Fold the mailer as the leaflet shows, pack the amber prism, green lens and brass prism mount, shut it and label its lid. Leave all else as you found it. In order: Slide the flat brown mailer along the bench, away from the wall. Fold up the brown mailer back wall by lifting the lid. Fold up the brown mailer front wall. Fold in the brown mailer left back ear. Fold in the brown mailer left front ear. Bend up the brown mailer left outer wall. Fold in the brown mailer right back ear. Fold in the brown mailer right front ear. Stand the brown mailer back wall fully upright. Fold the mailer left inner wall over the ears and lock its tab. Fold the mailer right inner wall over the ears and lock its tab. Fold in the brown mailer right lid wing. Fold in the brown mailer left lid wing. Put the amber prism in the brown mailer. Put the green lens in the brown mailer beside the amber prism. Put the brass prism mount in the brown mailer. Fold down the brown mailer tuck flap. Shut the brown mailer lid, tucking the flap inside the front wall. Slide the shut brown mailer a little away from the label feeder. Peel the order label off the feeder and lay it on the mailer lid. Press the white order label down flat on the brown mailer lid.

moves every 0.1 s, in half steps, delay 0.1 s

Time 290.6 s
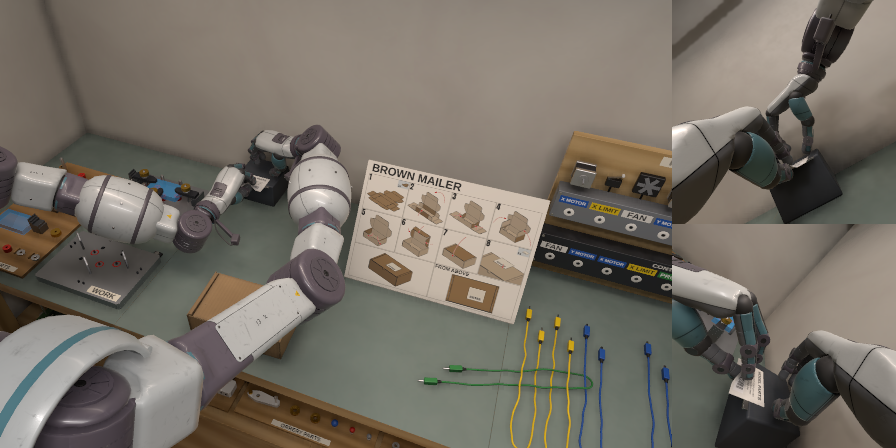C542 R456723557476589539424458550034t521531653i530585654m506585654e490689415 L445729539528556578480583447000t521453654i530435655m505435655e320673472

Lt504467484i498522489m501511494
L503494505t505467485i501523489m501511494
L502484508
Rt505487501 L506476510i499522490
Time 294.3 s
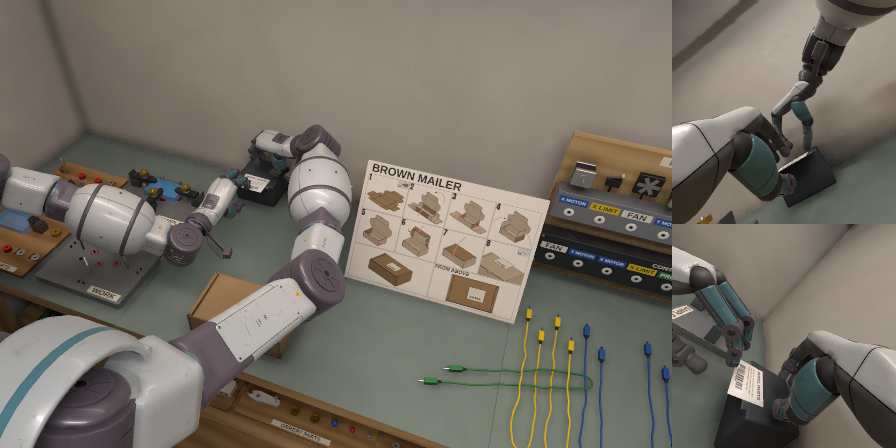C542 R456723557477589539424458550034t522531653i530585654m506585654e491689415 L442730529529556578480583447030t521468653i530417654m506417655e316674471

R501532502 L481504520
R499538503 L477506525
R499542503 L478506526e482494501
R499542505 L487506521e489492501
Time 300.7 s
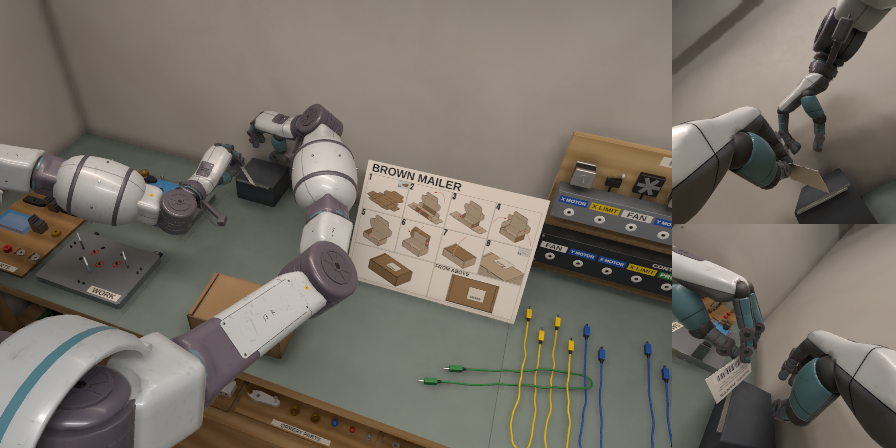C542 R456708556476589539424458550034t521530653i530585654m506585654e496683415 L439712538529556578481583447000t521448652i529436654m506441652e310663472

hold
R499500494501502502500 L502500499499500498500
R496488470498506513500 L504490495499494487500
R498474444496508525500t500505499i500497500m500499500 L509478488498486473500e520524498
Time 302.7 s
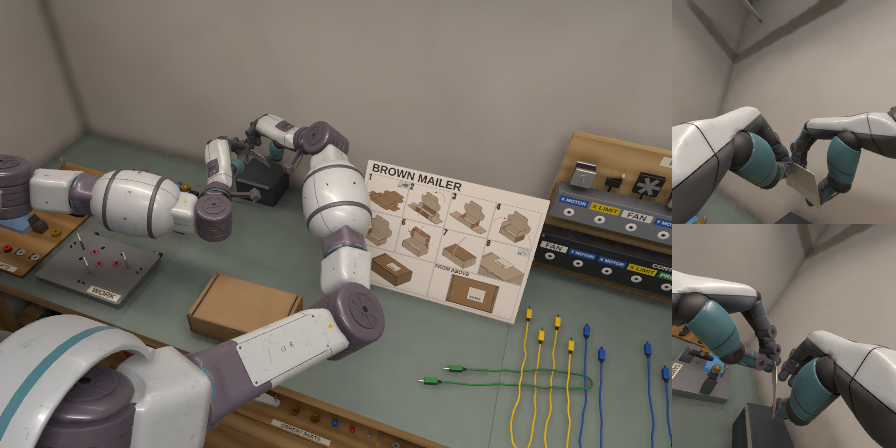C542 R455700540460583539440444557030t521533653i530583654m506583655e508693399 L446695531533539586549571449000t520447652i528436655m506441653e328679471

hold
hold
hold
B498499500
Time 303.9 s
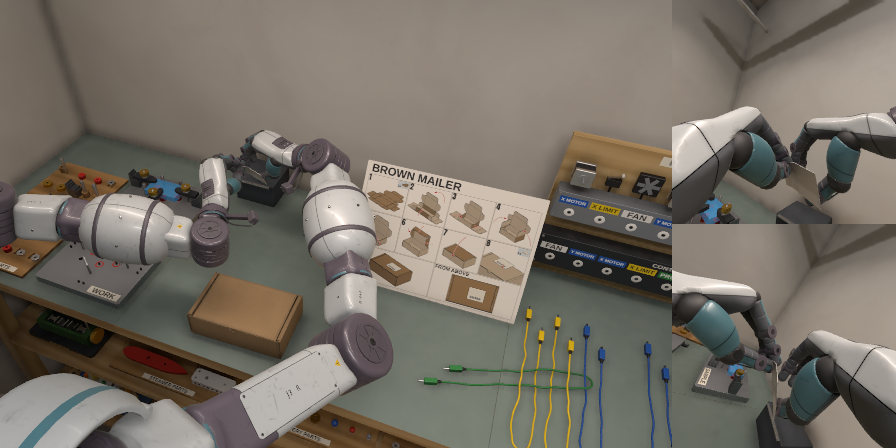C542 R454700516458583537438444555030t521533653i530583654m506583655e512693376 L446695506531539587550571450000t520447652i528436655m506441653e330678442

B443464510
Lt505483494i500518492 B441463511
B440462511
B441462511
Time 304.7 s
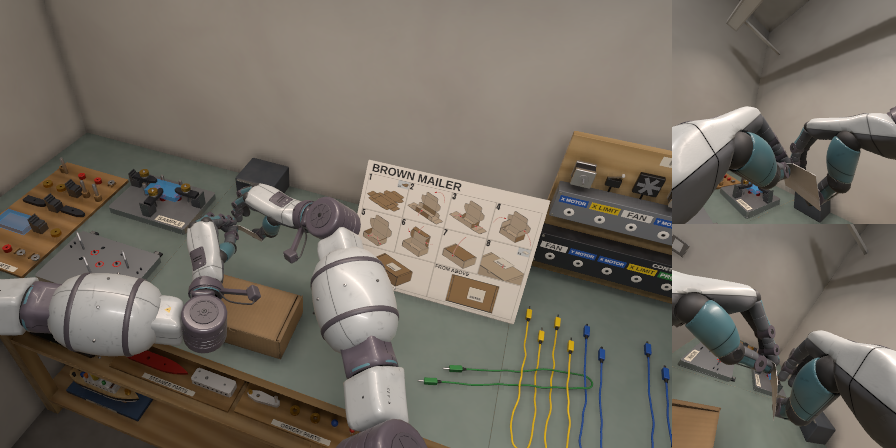C542 R457700464456583535435444551030t521533653i530583654m506583655e523693328 L449694453525539589553571454000t519449652i525436654m506442652e337678383

B458473508
B464477506
B471482505
B479487504
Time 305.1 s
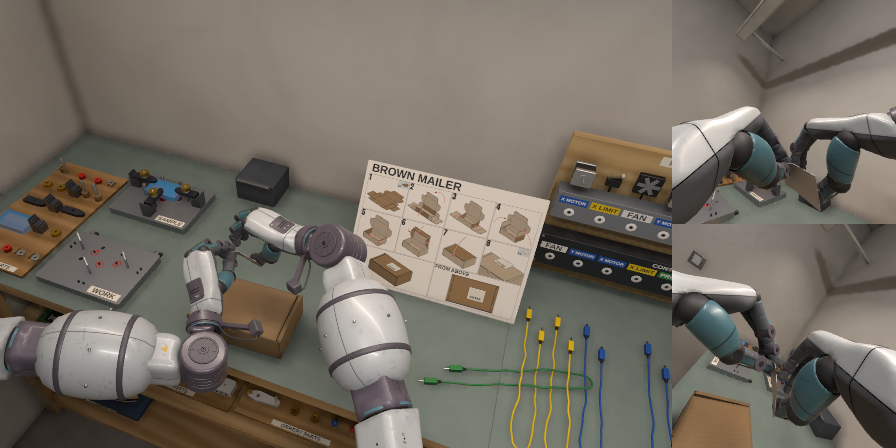C542 R458700447455583534434444550030t521533653i530583654m506583655e527693313 L451694436524539589554571455000t519449652i526436655m506441653e340679364

B488492502
hold
hold
hold
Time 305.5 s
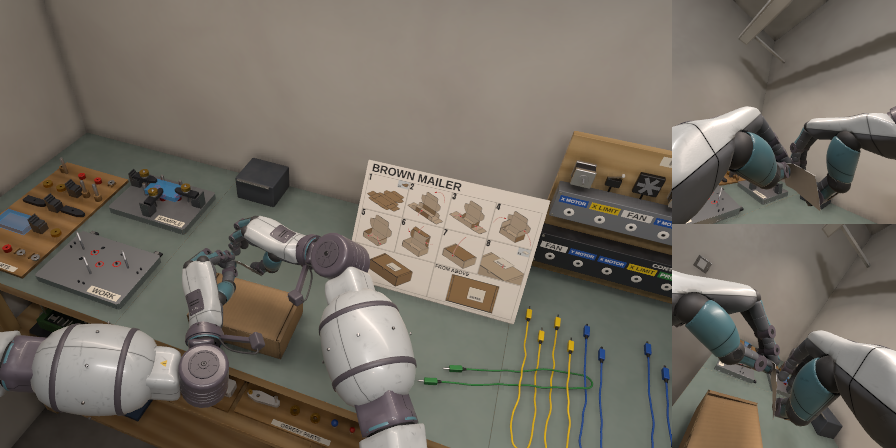C542 R459700444455583534434444550030t521533653i530583654m506583655e528693310 L452695434523539589554571455000t519449652i526436655m506441653e341678360

hold
hold
hold
hold
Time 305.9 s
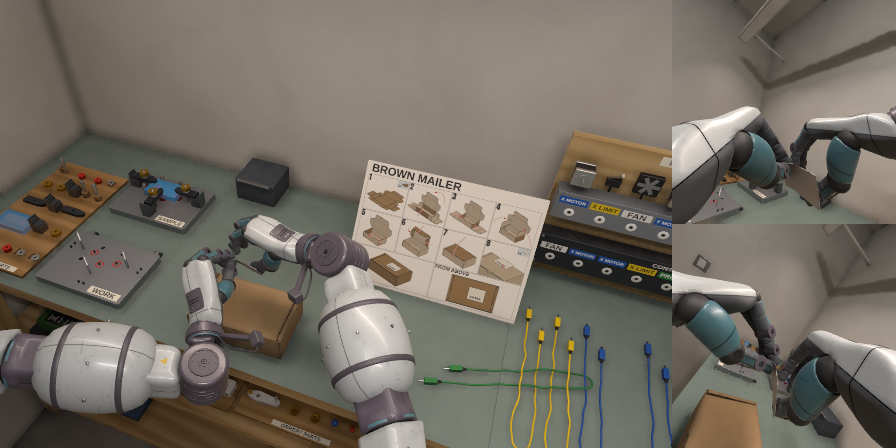C542 R459700445455583534434444550030t521533653i530583654m506583655e528693310 L452695434523539589554571455000t519449652i526436655m506441653e341678361

hold
Lt504482493
hold
hold
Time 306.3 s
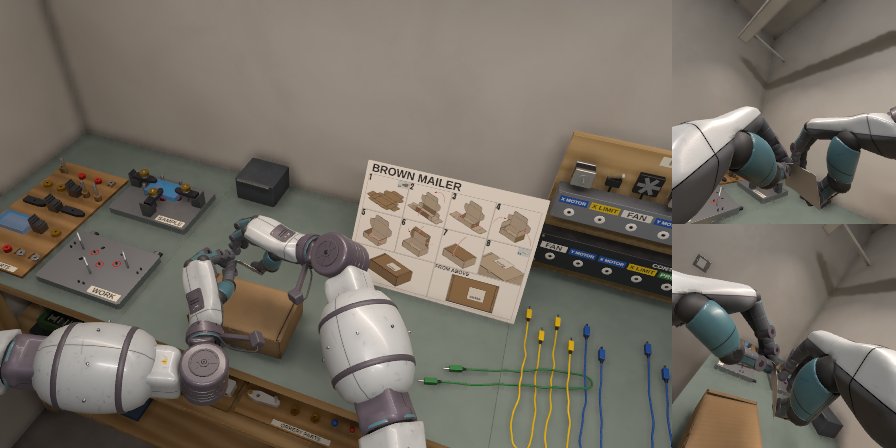C542 R459700445455583534434444550030t521533653i530583654m506583655e528693310 L452695434523539589554571455000t519449652i526436655m506441653e341679360

R504524500 L502522499
R513560502 L503556501e509526492
R512568505 L504584502t504480492i503520491e513538490
R506534503 L506586503t504482493i503519492e515538489
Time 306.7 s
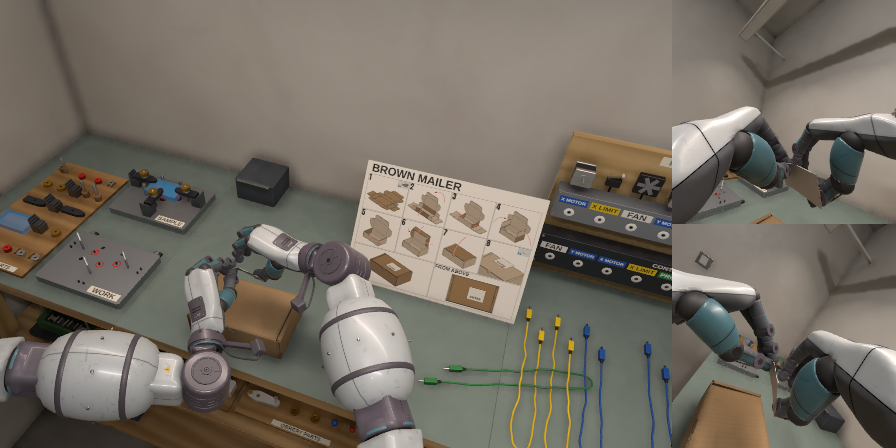C542 R461709445455583534434444550030t521533653i530583654m506583655e526697309 L452705434523539589554571455000t519449652i526436655m506441653e343683359

L505586501e517540486
L504580500e517538486
R499498498 L502564499500502500500i496515493e512530489
L502534499t502481493i495513494
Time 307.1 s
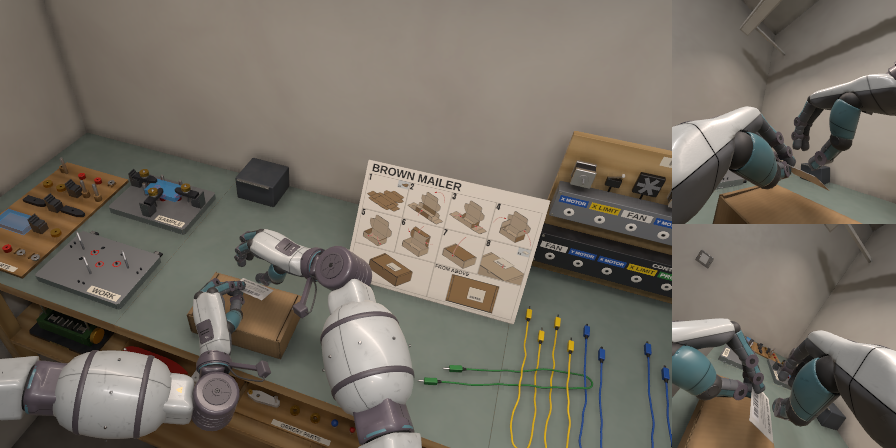C542 R461710445455583534434444550031t521532653i530583654m506583655e526698309 L453722434524539589554571455000t521448652i533440654m507441653e346691356

Lt503480492i495515493m500505497
Lt504483493i497514493m500505497
hold
Lt506483494i501517493
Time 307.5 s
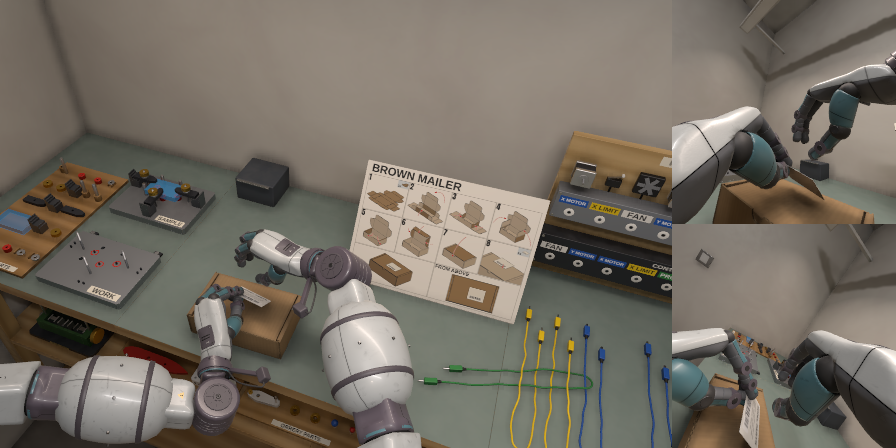C542 R461710445455583534434444550031t521532653i530583654m506583655e526698309 L453722434524539589554571454000t518447652i529438654m506440653e346691356

hold
L499498503
hold
hold
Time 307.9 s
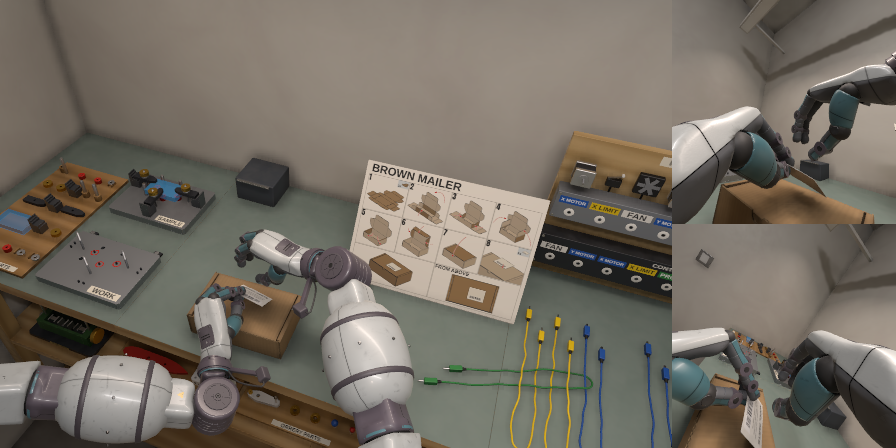C542 R461710445455583534434444550031t521532653i530583654m506583655e526698309 L453722434524539589554571454000t520447652i532439654m506440653e346691356

Lt504489496i497511495m500502499
Lt504491497i497510495
R497506499 L502502499499498498500
R486528503500498500500 L502508499499492489500t505491497
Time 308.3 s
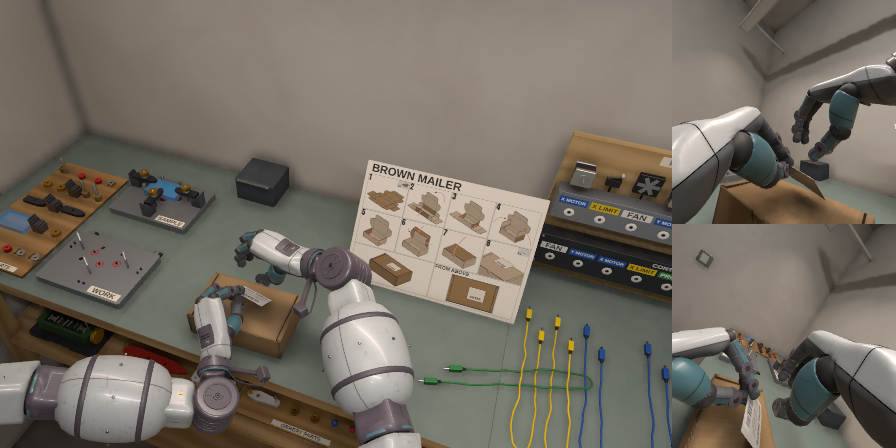C542 R461710445455583534434444550031t521532653i530583654m506583655e526698309 L453722434524539589554570454000t519448652i530438654m506440653e346691356

R477548504499496498500 L503514498496488481500
R479552500 L503520498495484475500t506487496i499514494m501504498
R488540495 L503518498496484477500t507484494i499516493m501505498e531542482
R494522494 L504516495497488483500t507481493i498518492m501506497e523542480
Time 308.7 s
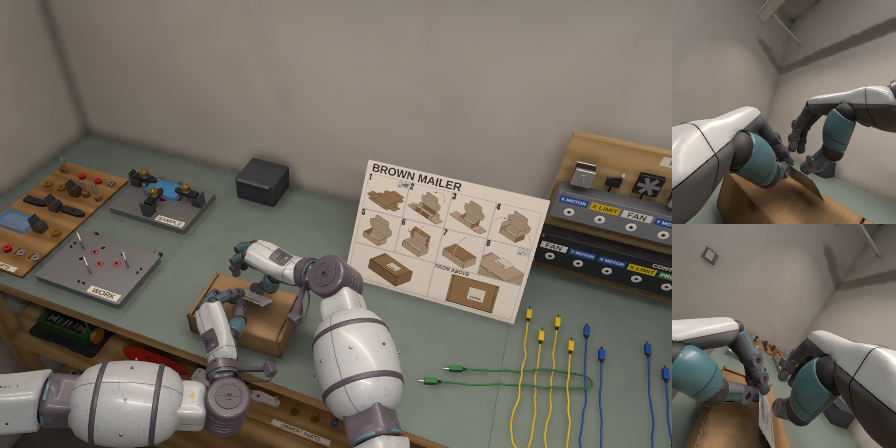C542 R457720445455583533432445549031t521532653i530583654m506583655e522702309 L454725434521539590569559458000t520448652i531438654m506440653e352699353

L501516495499494489500t506482493i497516492e511538480
L500516496t505486495i495513494m500504498e505530481
L497518495t505491497i496510495m500502499e501526486
Lt508489497e500514493
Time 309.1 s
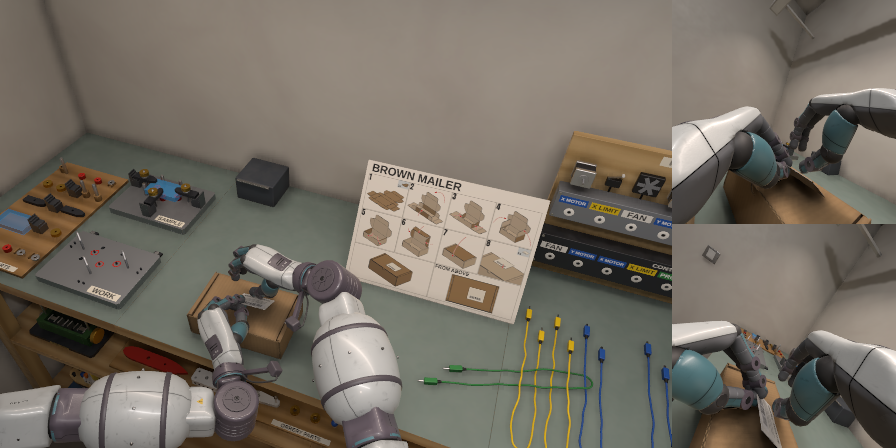C542 R456720445455583533433445549031t521532653i530583654m506583655e522702309 L454728433520538590573555460000t519448652i529438654m506440653e353705350

Lt508486495i500515493m501504498
Lt508482493i499517492m501505497
hold
hold
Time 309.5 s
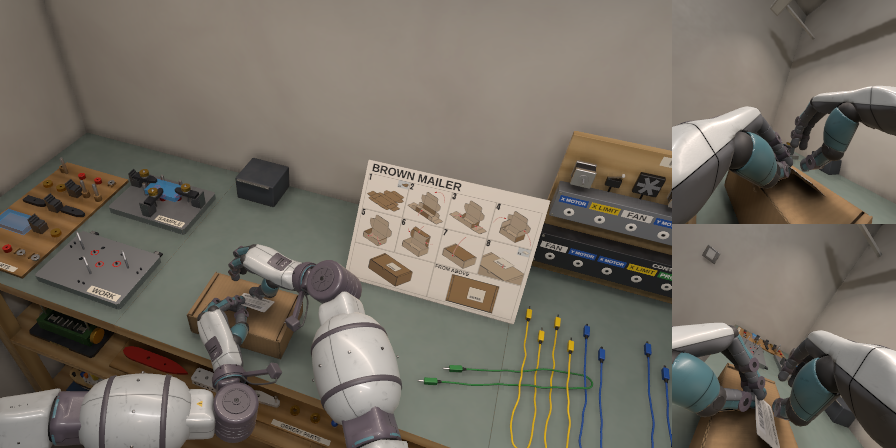C542 R457720445455583533433445549031t521532653i530583654m506583655e522702309 L454729433520538590573556460000t519447652i529438654m506440653e353706349

R500502500 Lt509483493
R499512498501500502500
R498524497
R499528498
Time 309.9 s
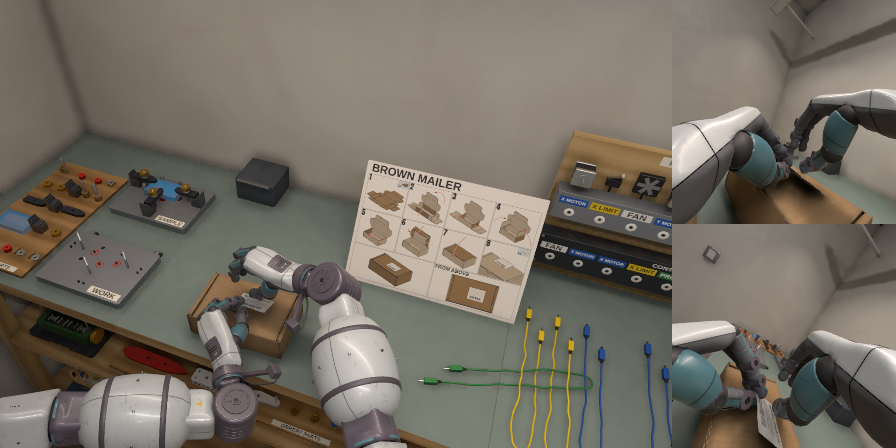C542 R456723444455583533433444548031t521532653i530583654m506583655e522704308 L454729433520538590573556460000t519448652i528438654m506440653e353706349

R500524500
R499524498
R501524497e499504498
R500520500t500496501 Lt510479492i500519492m500506497
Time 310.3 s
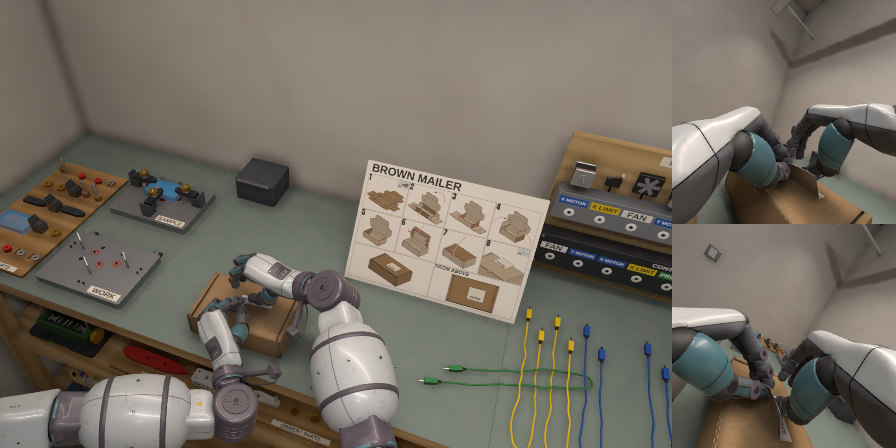C542 R456727444454583533433444548024t521539651i530583654m506583655e521706307 L454729433520538590573556460000t518448652i528438654m506440653e353706349

Rt500492502 Lt511476490i500521490m500507496
Rt499490503 L500500500t511472488i499522489m501508496
Rt499488503
Rt499487503 Lt508479492i497516492m501506497
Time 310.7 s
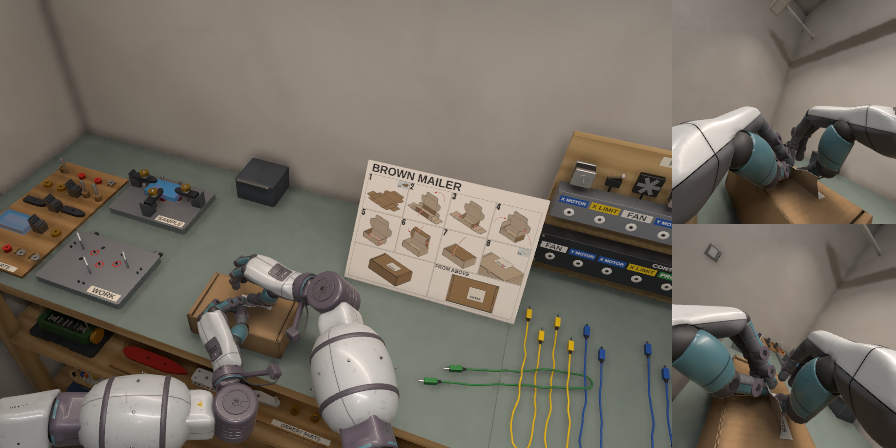C542 R456727444455583533433444548023t522540652i530583654m506583655e521705307 L454729433520538590573556460000t519447652i531439654m507440653e353706349

Rt499486503 L498498501t503493498i500506498m500503499
Rt499484503 L494496501t499501500i499500500m499500499
Rt499483503 L493494500i496498500
Rt498482502 L491496501t500501499i499499499m499499499
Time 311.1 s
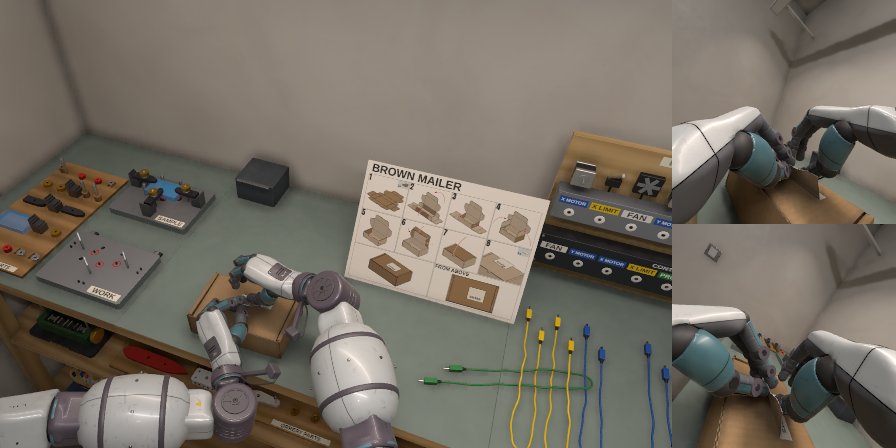C542 R456726444454583533433444548024t522538652i530583654m506583655e521705307 L453729433520538590573556460000t519450653i532438654m506440653e352706349

Rt498481502 L488496495t500500499i500499500
Rt498481502 L484496488t500500499i500497500m500497500
Rt498480502 L484494484t502503499i500490500m500491501
Rt497480502 L483492482t503505499i499488500m500487501e478516490
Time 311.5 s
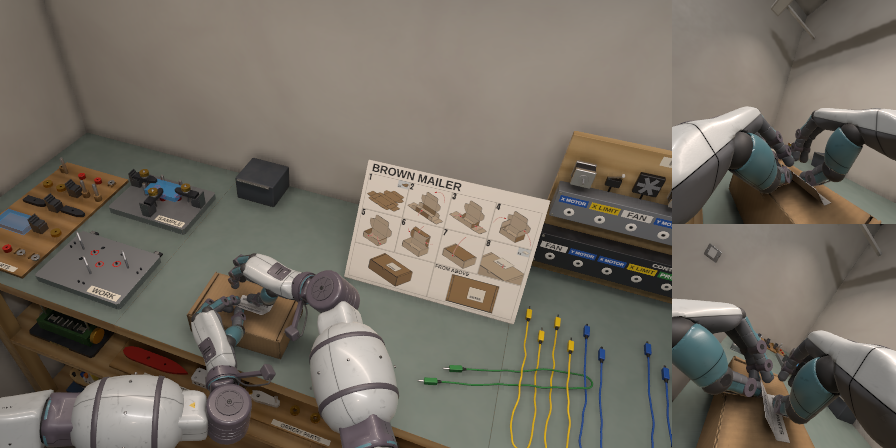C542 R456726444454583533433444549027t524536652i530583654m506583655e521705307 L450728431520538590573556460003t518459654i532435654m505436653e349706349

Rt495479502 L476490470t504504499i499490501e469528478
Rt493480502 L472490459t503499498i498495501m500494501e462534473
Rt489480502 L478488466t503494498e473522481
R505520504502500499500t486481502 Lt502489497e485512490
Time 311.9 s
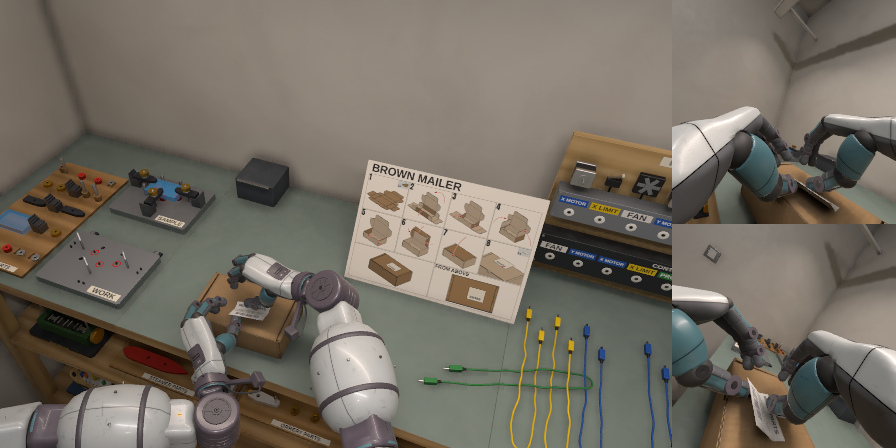C542 R455726443454583532433444549030t531533653i530583654m506583655e521705307 L446727426520538590573556461024t522470654i530425655m505426654e344712345

Rt484481502 Lt501491498
Rt486482501 Lt499496500
Rt486483501 Lt498498501
R506524506t485483500 Lt499498501m500499500
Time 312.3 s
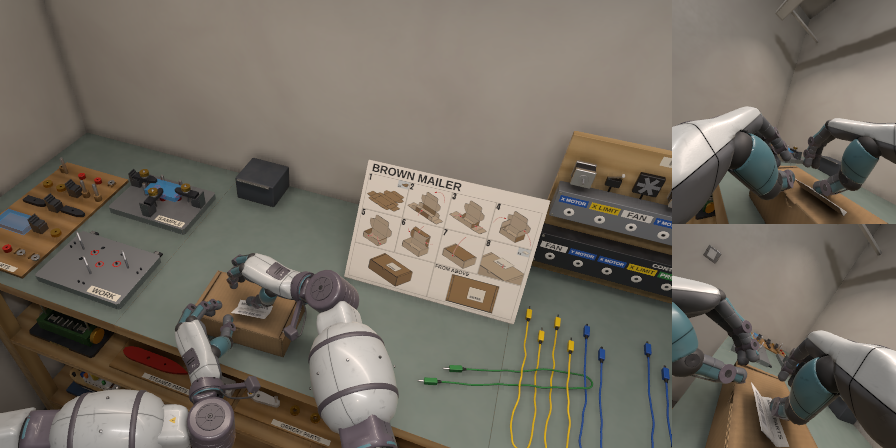C542 R455725443454583532433444549031t524532654i530583654m506583655e521705307 L445725424520538590573556460015t522461652i530425655m505425654e343712344

Rt486483500 L501506506
Rt487483500 L502508508
L503508510
L504506507
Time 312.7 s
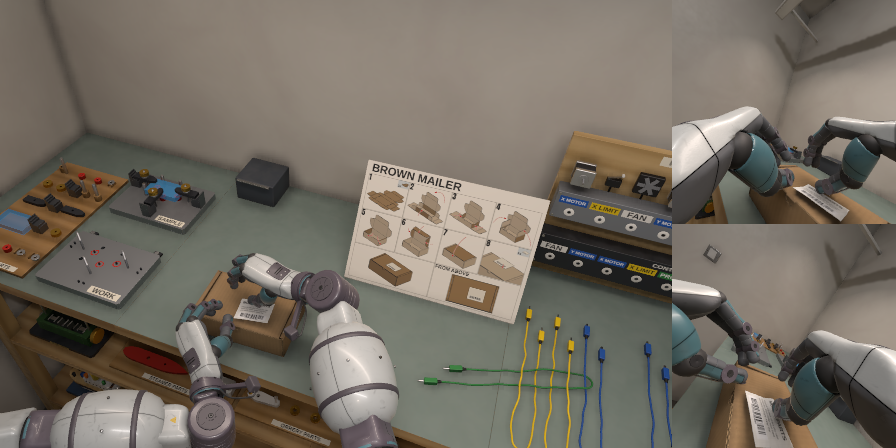C542 R455725443454583532433444549031t521532653i530583654m506583655e521705307 L445726425520538590573556460014t522459653i530425655m505425654e343712344

hold
Rt490484500
hold
R504522507
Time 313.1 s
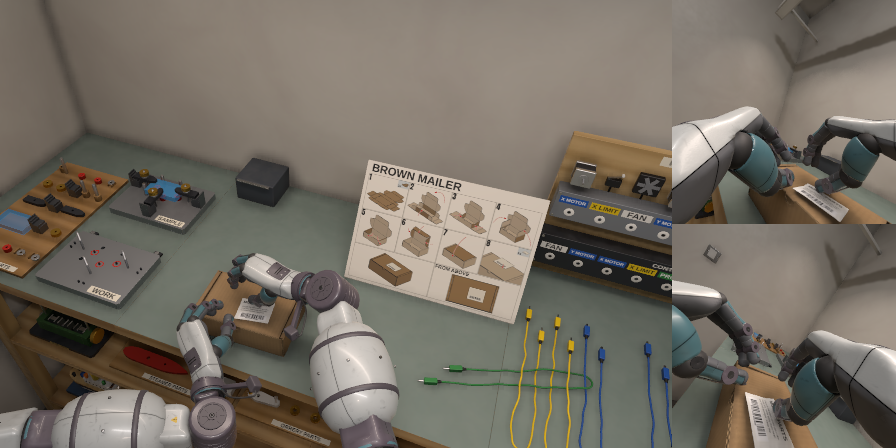C542 R456725443454583532433444549031t520532653i530583654m506583655e521705307 L446726425520538590573556460014t522459653i530425655m505424654e344712344

R503518505t491484501
R502514503
R504510502
R504510502t493486501
